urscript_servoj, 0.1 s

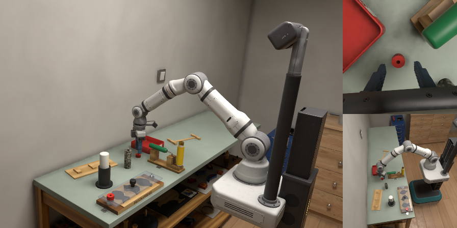R joints -6 49 81 0 51 -47, 689 63 850, -1 0 -100, -79 61 1, 54. Torso joints 474. Base. Camera -323 1311 1564, 52 -80 -29, -82 -56 8
servoj([-0.1003, 0.8471, 1.4173, 0.0006, 0.8844, -0.8187])
rq_move(129)
set_torso([0.474])
set_base([0.000, 0.000, 0.0000])

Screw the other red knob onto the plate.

servoj([-0.0973, 0.8748, 1.4140, 0.0006, 0.8600, -0.8212])
